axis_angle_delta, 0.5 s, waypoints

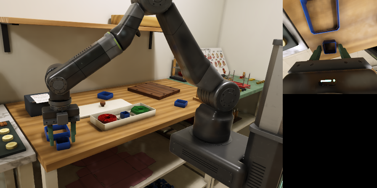R 333 503 887, 0 0 -100, -26 -96 0, 58. Base. Camera -310 741 1270, 70 -65 -30, -66 -75 6

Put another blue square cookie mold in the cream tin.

position: 0.1 -0.1 1.9; gripper: 4.0
base: 0.0 0.0 0.0
